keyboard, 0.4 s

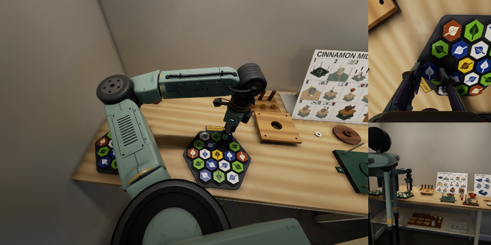R 177 480 330, 0 100 1, -55 1 -83, 39. Base. Head -10 52. Camera 541, 0 79 62, 100 0 0

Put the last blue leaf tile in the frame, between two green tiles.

> d4 f4 s4 x9
